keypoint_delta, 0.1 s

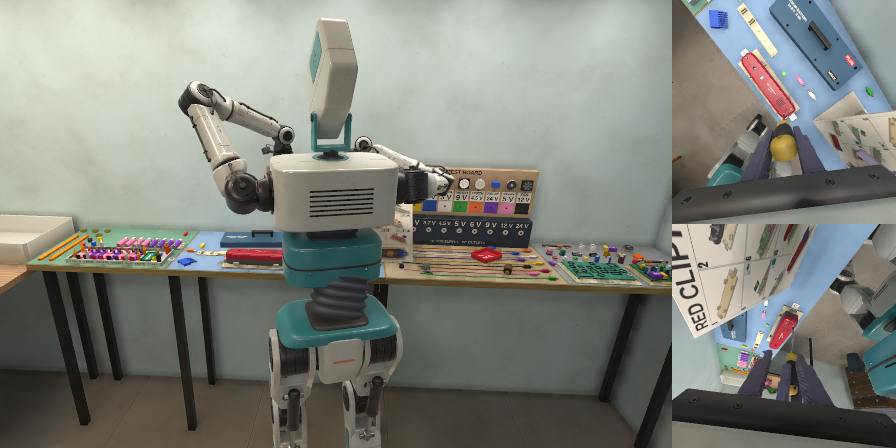R -67 458 1464, -66 73 -16, 24 0 -97, 44. L -171 481 1407, 0 100 0, 50 0 86, 35. Base. Camera 712, 1 35 94, 100 -2 0

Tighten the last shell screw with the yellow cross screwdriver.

R500500500500500500500500500 L500500502477500472524500526
